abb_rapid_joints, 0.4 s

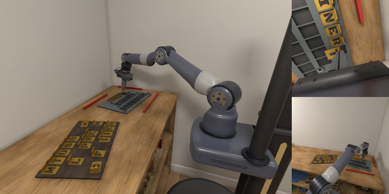R joints 27 73 21 4 75 70, 704 -313 68, 20 -2 -98, 97 -13 20, 2. Torso joints 503. Base. Camera 183 719 468, 29 -88 -39, -95 -32 1
MoveAbsJ [27.2,73.1,21.2,4.2,74.8,69.6], vmax, fine, tool0;
g_MoveTo 1.8;
Set_torso [502.8];
Set_base [0.0,0.0,0.0];

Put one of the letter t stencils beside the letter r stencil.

MoveAbsJ [27.8,74.4,19.7,4.3,74.7,69.7], vmax, fine, tool0;
g_MoveTo 0.0;
Set_base [-0.1,0.1,0.0];
